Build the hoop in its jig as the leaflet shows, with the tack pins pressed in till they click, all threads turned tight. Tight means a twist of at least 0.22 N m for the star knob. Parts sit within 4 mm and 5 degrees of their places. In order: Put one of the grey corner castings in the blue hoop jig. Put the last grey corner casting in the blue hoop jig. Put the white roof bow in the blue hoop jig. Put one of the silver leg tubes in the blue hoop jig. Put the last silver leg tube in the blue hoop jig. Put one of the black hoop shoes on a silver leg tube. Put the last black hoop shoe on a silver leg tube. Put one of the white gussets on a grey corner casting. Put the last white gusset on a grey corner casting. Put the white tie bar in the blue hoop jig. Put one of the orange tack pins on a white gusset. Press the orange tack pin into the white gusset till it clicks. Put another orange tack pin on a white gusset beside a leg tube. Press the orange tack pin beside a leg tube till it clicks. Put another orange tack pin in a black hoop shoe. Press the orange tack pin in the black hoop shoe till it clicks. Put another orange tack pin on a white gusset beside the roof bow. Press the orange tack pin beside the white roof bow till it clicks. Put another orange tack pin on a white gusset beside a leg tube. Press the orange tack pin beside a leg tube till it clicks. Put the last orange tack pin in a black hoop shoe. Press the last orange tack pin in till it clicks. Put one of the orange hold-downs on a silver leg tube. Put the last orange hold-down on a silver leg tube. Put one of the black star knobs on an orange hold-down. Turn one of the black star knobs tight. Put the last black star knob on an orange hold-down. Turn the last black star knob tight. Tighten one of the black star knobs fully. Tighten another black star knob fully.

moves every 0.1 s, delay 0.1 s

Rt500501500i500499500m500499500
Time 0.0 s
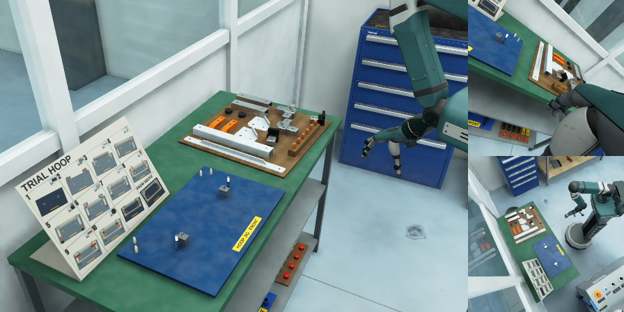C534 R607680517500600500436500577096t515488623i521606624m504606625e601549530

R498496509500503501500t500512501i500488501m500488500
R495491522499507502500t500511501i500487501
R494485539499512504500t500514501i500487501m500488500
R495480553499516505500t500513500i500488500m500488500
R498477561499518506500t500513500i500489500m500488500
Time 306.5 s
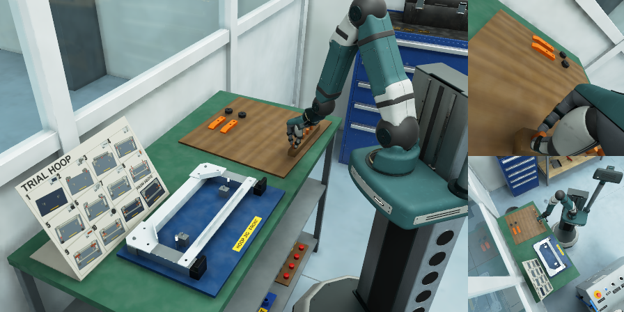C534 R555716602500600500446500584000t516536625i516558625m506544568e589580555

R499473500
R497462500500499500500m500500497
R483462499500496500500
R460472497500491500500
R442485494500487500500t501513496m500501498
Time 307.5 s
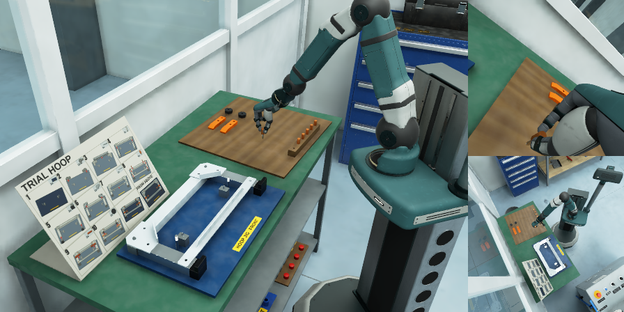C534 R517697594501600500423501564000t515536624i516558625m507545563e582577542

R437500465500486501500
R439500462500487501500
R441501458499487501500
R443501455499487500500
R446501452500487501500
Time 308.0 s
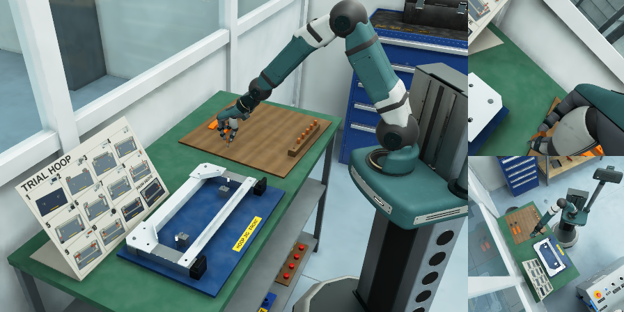C534 R487697576501600500410501544000t515536624i516558625m507545563e568583538

R449501450500488501500
R451501447500488501500
R454501445500488501500
R457501442500488501500
R460501440500488500500
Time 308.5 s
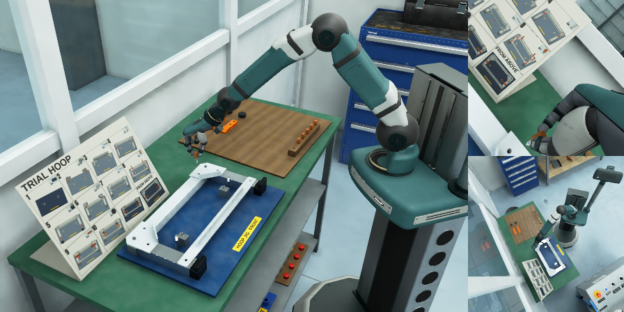C534 R464697553501600500403501525000t515536624i516558625m507545563e559589532

R463501439500489500500
R465501438499489501500
R468500436500489501500
R472500435500489501500
R475501434500489501500
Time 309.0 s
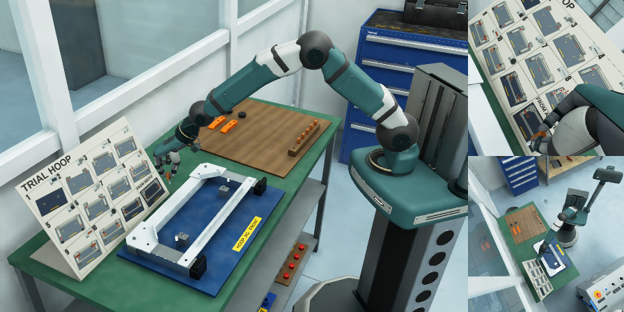C534 R445697519501600501400501502000t515536624i516558625m507545563e547599518

R477501433499490500500
R481503437499491500500
R486507446500492501500
R492513461500494501500
R496519478
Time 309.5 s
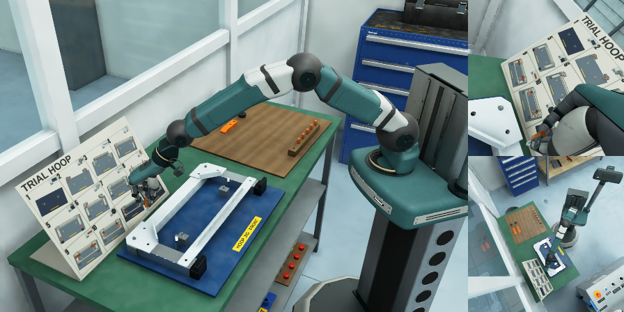C534 R436699490501600501401501487000t515536624i516558625m507545563e542607508

R498517491
R500509497
R501502499500500501500
R501500499t502513496
hold
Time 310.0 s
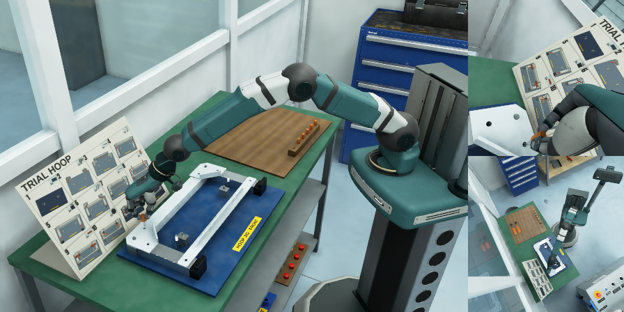C534 R435705485500600500401500484000t515536624i516558625m507545563e540611505

R500501500500500501500
R500503501500499503500
R500505501500499504500
R500506500500500504500
R500506500
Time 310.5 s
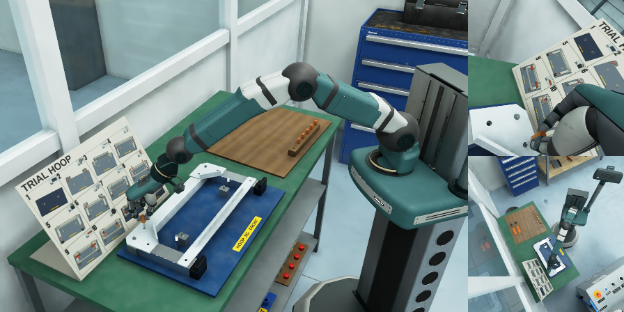C534 R434706485496600500402496483000t516536624i516558625m507545563e540611505

R501506500
R500505500500500500500
R500506500
R500506500
R500507500
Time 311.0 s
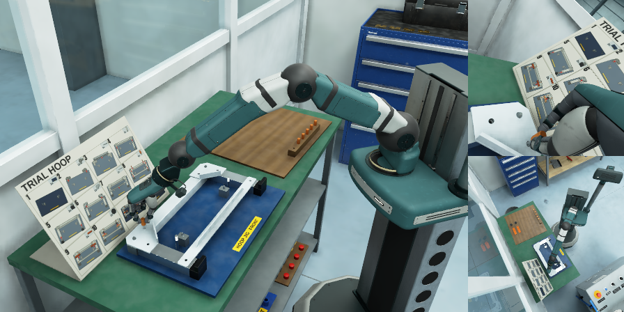C534 R435709485495600500402495483000t516536624i516558625m507545563e539612505

R500507500
hold
hold
R500500500
hold
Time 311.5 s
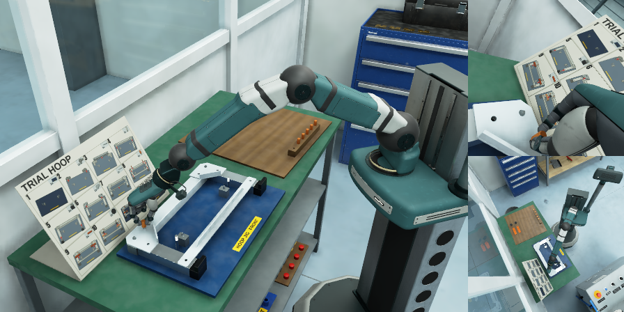C534 R435711485495600500402495483000t516536624i516558625m507545563e539612505

hold
hold
R500500500
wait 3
Rt502512496
Rt501506498i501494498
Rt500499500i500501500
Rt500498500i500502500
Rt500496500i500504500
Rt500494500i499506500m500499503
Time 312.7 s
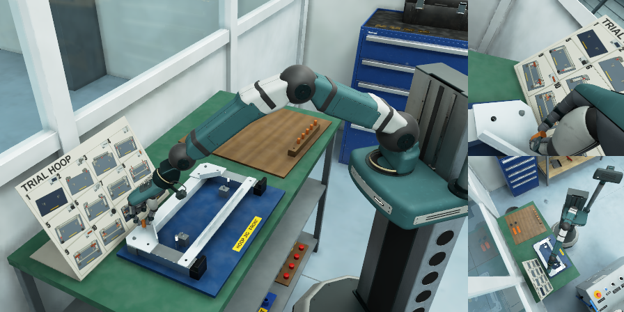C534 R435710485495600500402495483004t516534624i516560626m507545563e539612505

Rm500500504
Ri499502500m500497506
Rm500499507
R500496500t499500500m500500505
R500490500m500501504
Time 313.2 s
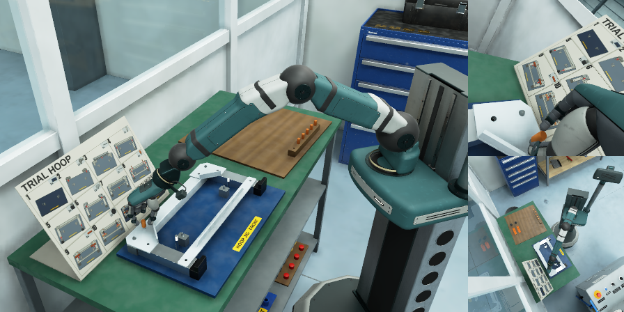C534 R435710485495600500402495483010t516529624i515565626m507542570e539612505

R497487500500500499500
R492489499500500497500m500500502
R489493499500501496500m500500502
R488497499500501497500
R492501499500500498500
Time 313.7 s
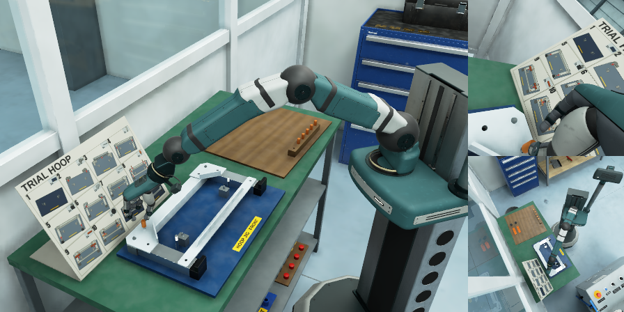C534 R432706484498600500401498484010t515529624i515565626m507543573e538613505

R497506499
R500508500
R501509500
R501512501
R500514501t500499500
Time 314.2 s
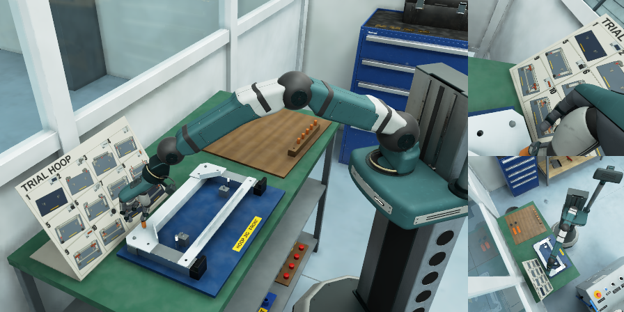C534 R430707484499600500401499484010t515529624i515565626m507543574e537617505

R501516501
R501518501
hold
R500518501
Rt499497502
hold
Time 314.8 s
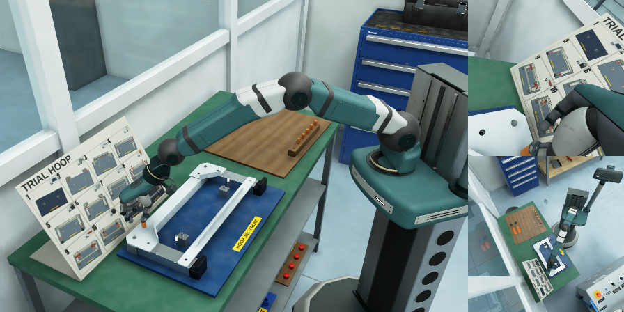C534 R430707484500600500401500484009t516530624i515565626m507543574e536617505

hold
R500519501t499496502
R501522501
R501523501
Rt499496501
R499521501
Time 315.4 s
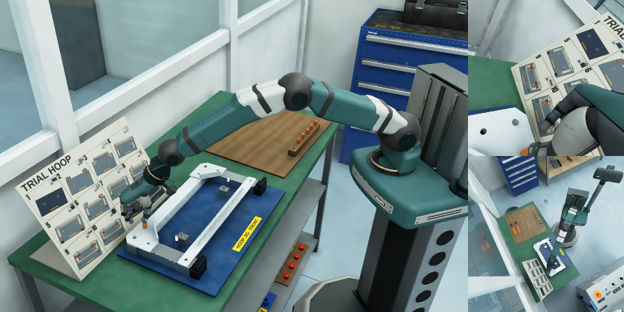C534 R431709484500600500401500484010t515530625i515565626m507543574e536618505

hold
R501518500
Rt500496501
hold
R502518501t501496501
hold
R501517501
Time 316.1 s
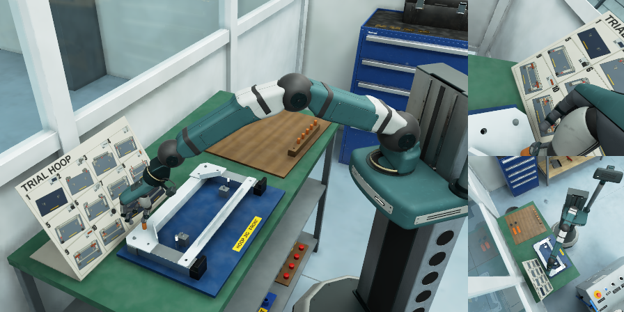C534 R431709484500600500401500484009t514530624i515565626m507543574e536618504

R500517501t502495502
Rt502494502
hold
Rt502494501
hold
R501512501
R501502501
R502488505500501500500t502494502
R505473513500502501500
R512470529500504501500t500501500
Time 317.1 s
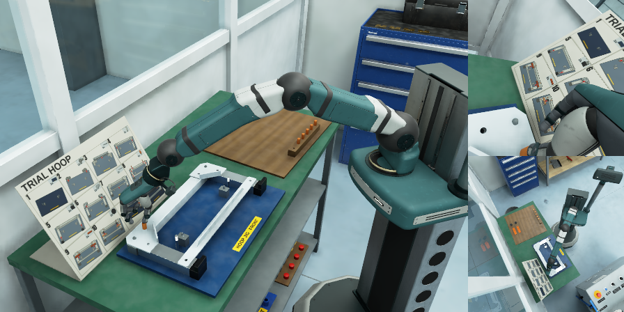C534 R431707484501600500401501484014t516526625i515565626m507543574e537616505

R520482548500507500500t499504499
R525495559500509500500t499505499
R529500562500510500500t499503499
R532502561500510500500
R534502560500510499500
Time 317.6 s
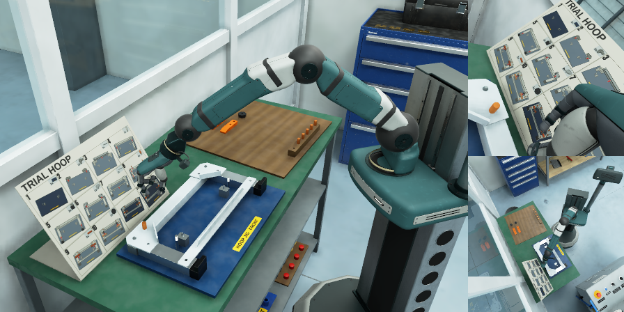C534 R441699508499600500400499497011t515528625i515565626m507543574e545601515

R536502560500510499500
R538502558500510499500
R540502557500511500500
R542502556500511500500
R544502555500511499500
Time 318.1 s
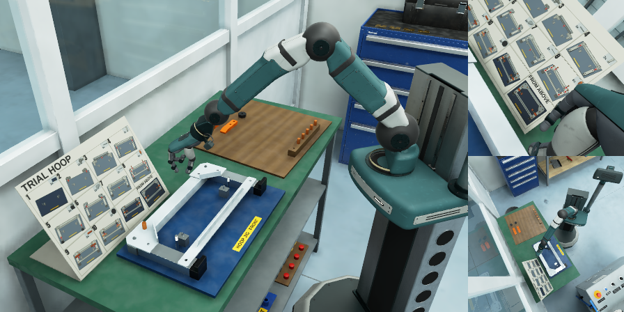C534 R461700540499600500402499518011t515529624i515565626m507543574e557589528

R544502555500512499500
R546503554500512499500
R548503552501512499500
R550502550501512499500
R552502547500513500500
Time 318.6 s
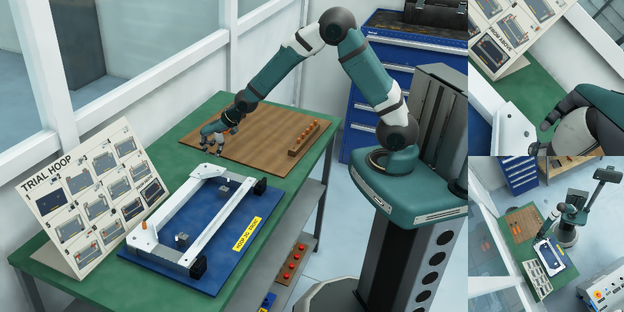C534 R484701567500600500408500539011t515529624i515565626m507543574e568583537

R555503545500514500500
R557503543500514499500
R558502540500514499500
R560502537500514499500
R562503537501515499500
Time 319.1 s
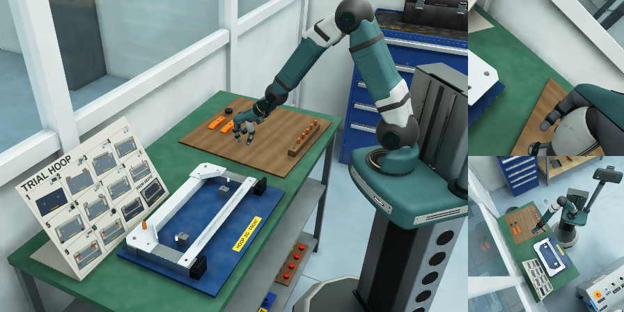C534 R512703588500600500420500561011t515529624i515565626m507543574e580578543

R562503537501516499500
R563503535500516499500
R563503533500516499500
R561503529501516499500
R555503523501514500500
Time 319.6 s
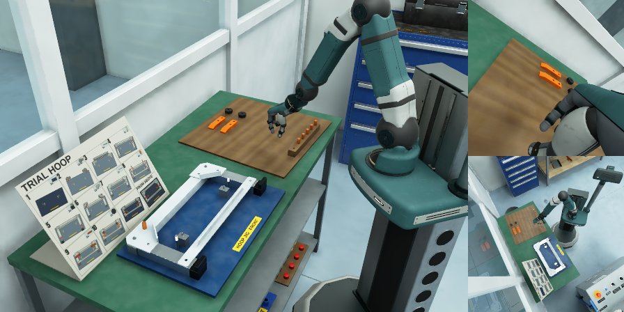C534 R543704605500600500441500580011t515529624i515565626m507543574e592576548

R543504517501511499500
R531507512500507499500
R519508508500504499500
hold
hold
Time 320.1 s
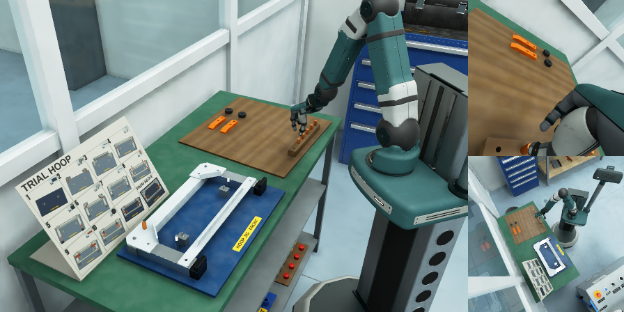C534 R559707611500600500453500588011t515529624i515565626m507543574e595576551

hold
hold
hold
R501508500500501500500
R502515499
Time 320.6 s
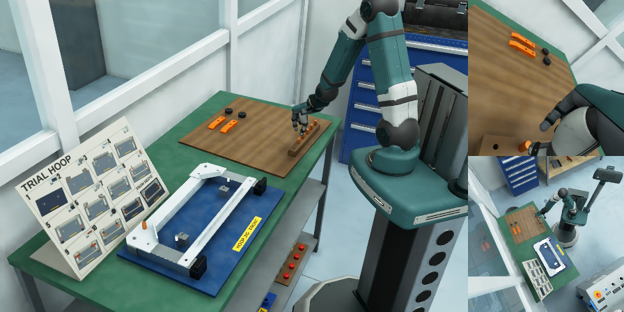C534 R559708611500600500453500588011t515529624i515565626m507543574e595577552

R502519499
R501517499
R500513500
R499508500
R500504500
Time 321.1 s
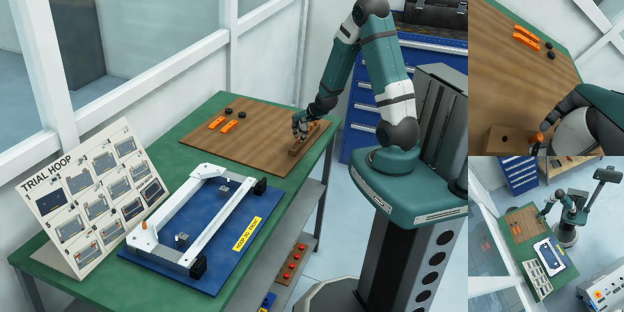C534 R560715611500600500454500589011t515529624i515565626m507543574e592581558

hold
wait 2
Rt500505500i501494500
R499500499
Ri501494500
Rt500505500i501494500
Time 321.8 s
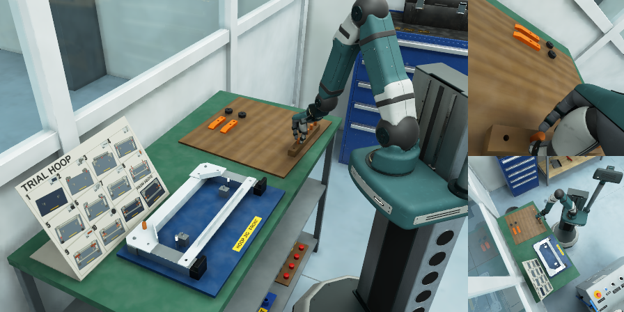C534 R560716611500600500453500588004t515532624i516560626m507543574e591581558

Ri500494500
Rt500502499i500496499
Rt501507497i501492496m500500498
Rt501512496i502488495m500500497
Rt501514495i502488495m500500497
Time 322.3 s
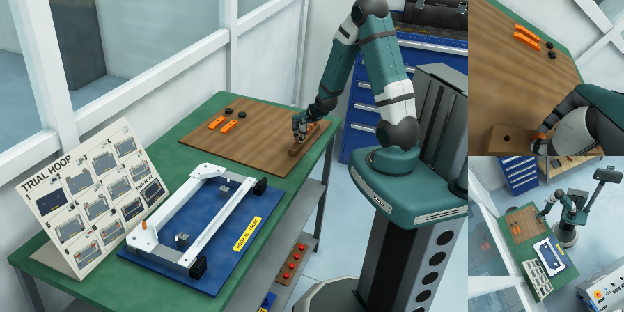C534 R560716611500600500453500588002t515533624i516557625m507543573e591581558

Rm500500497
Rt501513496m500500497
Rm500500497
Rm500500497
hold
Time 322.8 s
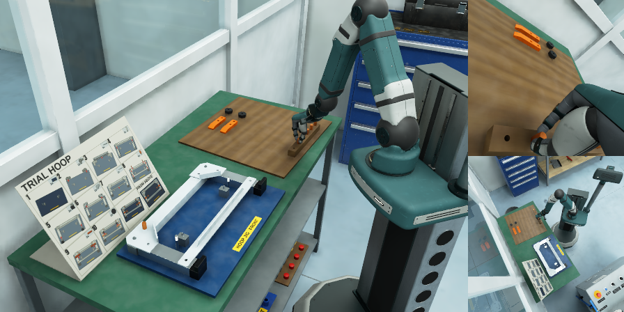C534 R560716611500600500453500588001t515535624i516557625m507543569e591581558

Rm500500497
R500495500
R500486500m500500497
R499474500500500500500
R498463500
R484462498500496500500m500501498
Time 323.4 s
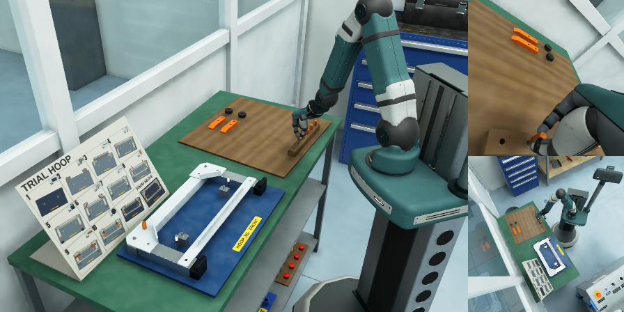C534 R559708611500600500453500588001t515535624i516557625m507544564e596576550

R462471496500491500500
R444484493500487500500
R436494489500485500500
R434498483500485500500
R433500478500485500500
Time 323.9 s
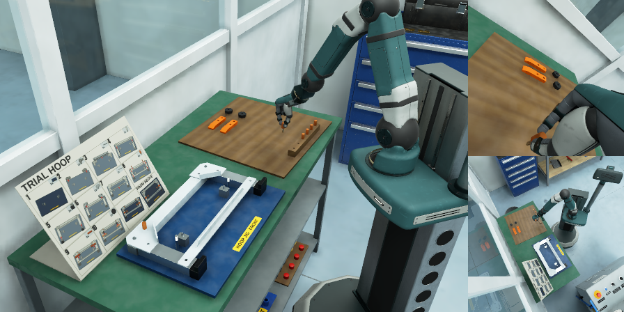C534 R537698607500600500437500578001t515535624i516557625m507545563e590576545

R434501473499486501500
R436501470500486501500
R438500466500486501500
R440500462500486501500
R442501459500487501500
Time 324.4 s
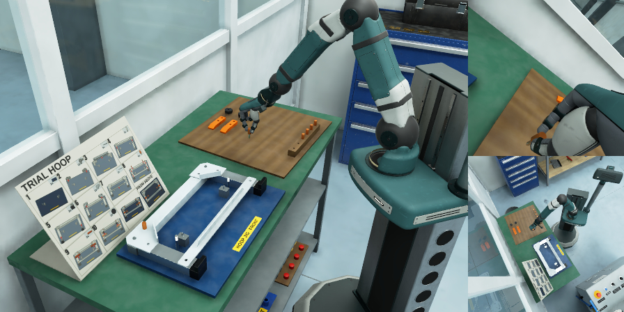C534 R505697593500600500420500559001t515535624i516557625m507545563e577580543

R444501457500487501500
R447501454500487500500
R449501451500487500500
R452501448500487501500
R454501445500488501500
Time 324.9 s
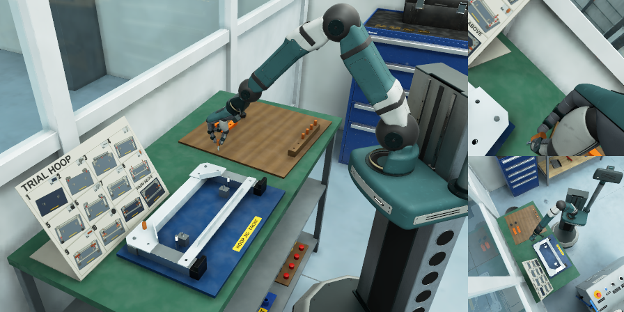C534 R481697573501600500409500541001t515535624i516557625m507545563e567584538

R457500444499488501500
R460500442499488500500
R463501441500488500500
R466501439500488501500
R469501437500488501500
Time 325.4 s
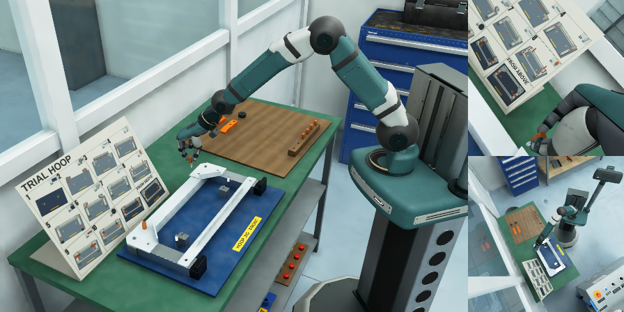C534 R459697542501600500402501518001t515535624i516557625m507545563e555591527

R472501436500489500500
R474500435499489500500
R477500434499489501500
R480501434500489501500
R483500434500489501500
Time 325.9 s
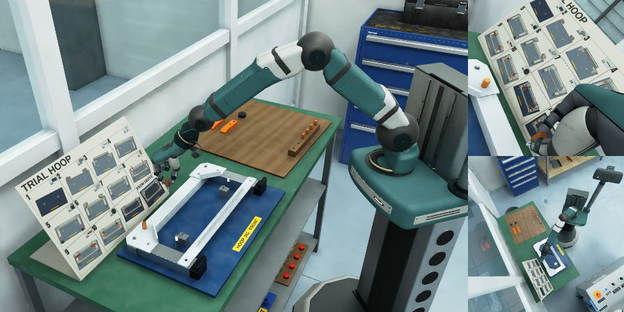C534 R446697510500600500400500497001t515535624i516557625m507545563e548598514

R486500433500489500500
R489500432499490500500
R492503437499491501500
R495507446500492501500
R498513461500494500500
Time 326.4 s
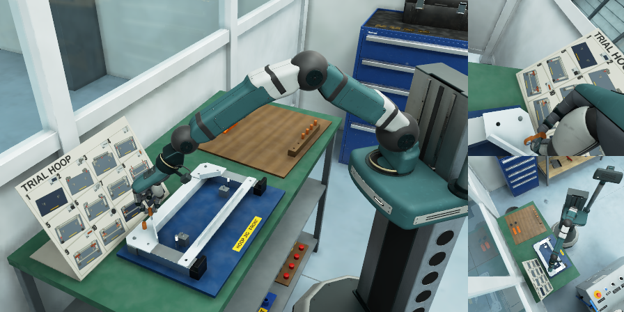C534 R440698480500600500402500481001t515535624i516557625m507545563e544604504

R500519478500497500500
R500517491
hold
hold
hold
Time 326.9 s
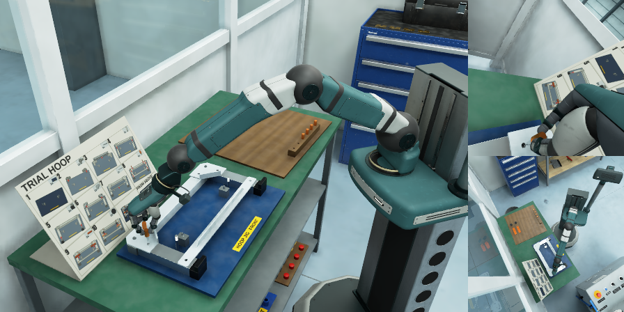C534 R440705469500600500403500475001t515535624i516557625m507545563e542610499

hold
R500502500500500501500
R500503500
R500505500500500501500
R500505500500500501500
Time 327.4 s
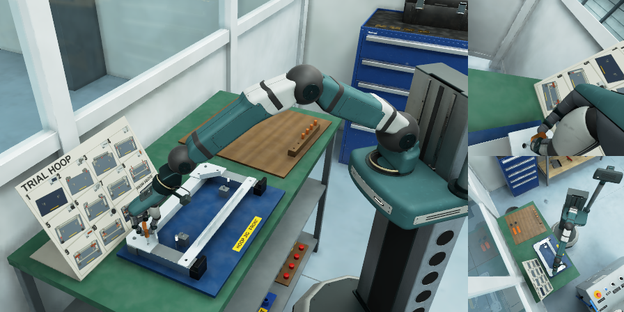C534 R440705469499600500403499475001t515535624i516557625m507545563e542610499

R500505500
R500505500500500501500
R500505500
R500505500t502512496
R500504500
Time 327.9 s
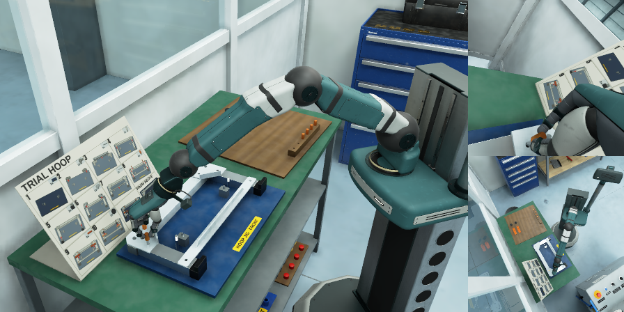C534 R440708469498600500403498475001t515535624i516557625m507545563e541611498

R500505500
R500506500
R500507500
R501507500
hold
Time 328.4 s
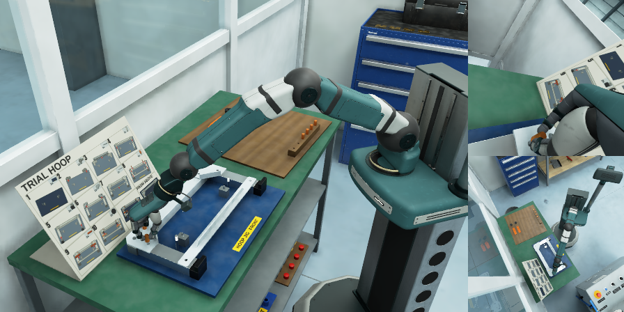C534 R440710469498600500403498475001t515535624i516557625m507545563e541612498

R500502500
hold
hold
R500500500
hold
hold
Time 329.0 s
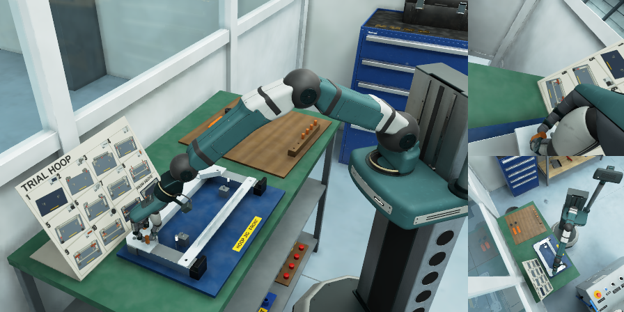C534 R440711469498600500403498475002t515534624i516557625m507545563e540612498

hold
R500500500
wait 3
Rt501509497i501491497
Rt500502499i500497499
Rt500499500i500501500
Rt500497500i500503500
Rt500496500i499505500
hold
Rt500498500i499504500m500500502
Rm500499505
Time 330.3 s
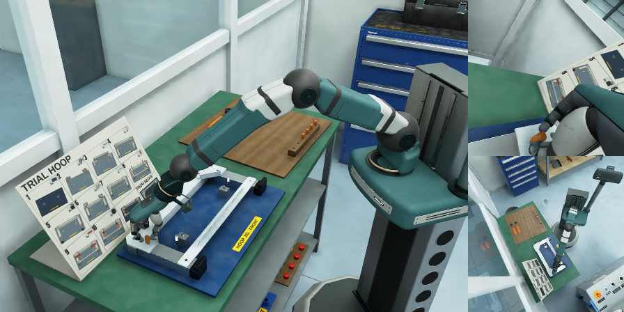C534 R440711469498600500403498475009t515530624i515563625m507545563e540612498

R500498500i500502500m499499508
R500493500m499500505
R499489500t500499501m500500503
R496488500500500499500m500500502
R492490499m500500502
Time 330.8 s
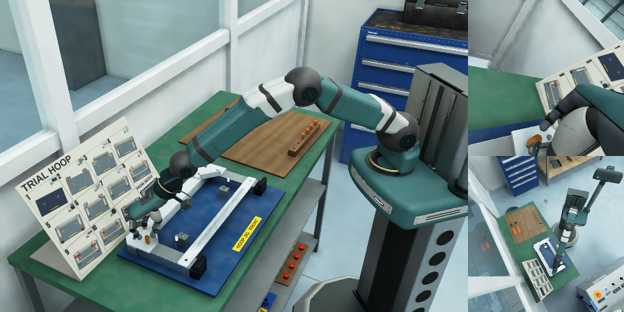C534 R439707469498600500403498475011t515529625i515565625m507543570e541611499

R490495498500500499500m500500502
R491500498500501499500m500500502
R495504499m500500502
R498506500m500500502
R500508501500500500500m500500502
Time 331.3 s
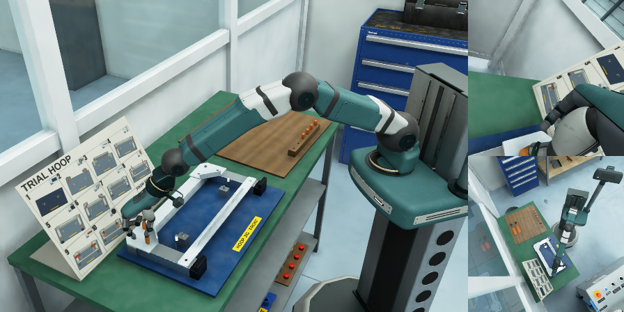C534 R436707468499600500403499476011t515529625i515565625m506543573e539614498

R501511501
R501514501
R501516500t499500499
R500512500
R500514501
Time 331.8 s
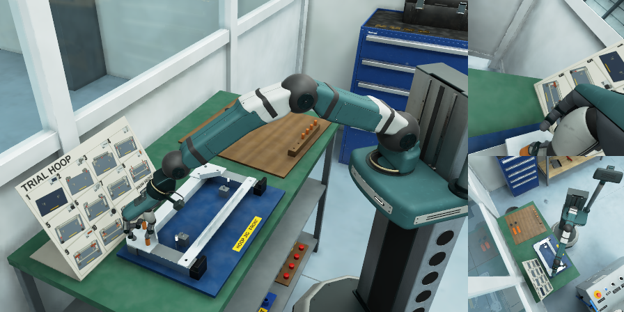C534 R436709468500600500403500476010t515529624i515565625m507543574e539616498

R500513501
Rt500499501
hold
Rt500499502
R500511501
R500503501t500498502
R500493503
R502480511500501501500
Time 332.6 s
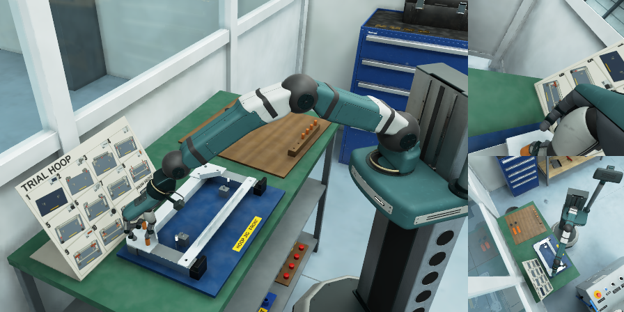C534 R436709468500600500403500476009t515530624i515565625m507543574e539615498

R505470523500503501500t500499500
R510477541500506500500t500501499
R513491556500508500500
R516499563500510500500
R520500564500510499500
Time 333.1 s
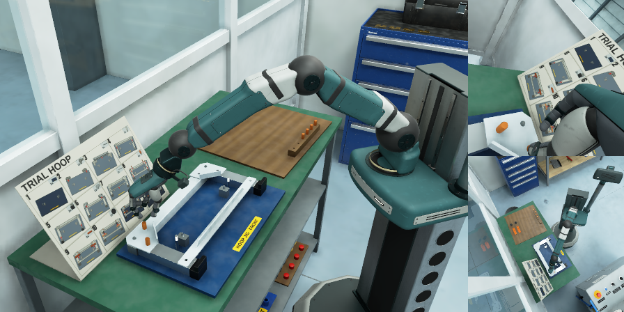C534 R439700483499600500401499483010t515529625i515565625m507543574e544605505

R522501563500510499500
R524502562500510500500
R526502562500510500500
R529501561500510499500
R531502560500511499500
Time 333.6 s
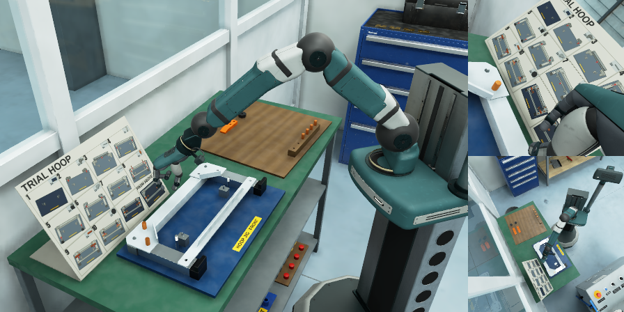C534 R452700518499600500400499504010t515529624i515565625m507543574e552593520

R533502559500511500500
R535502559501511500500
R536502558501511499500
R537502556500512499500
R539502556500512499500
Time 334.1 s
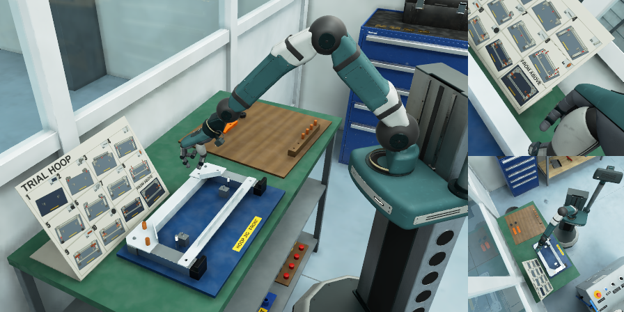C534 R469701548500600500403500524010t515529624i515565625m507543574e561587531

R541502554500512500500
R543502553500512500500
R546502551500513499500
R548502549500513499500
R551502546500513499500
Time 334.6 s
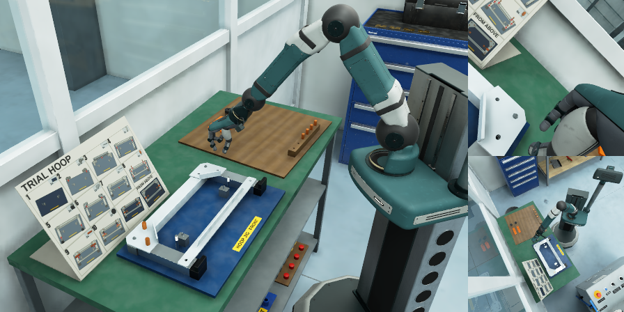C534 R491702574500600500411500545010t515529624i515565625m507543574e570582540

R552502544501513500500
R554502542501514500500
R556502541500514499500
R557503539500514499500
R557503538500515499500
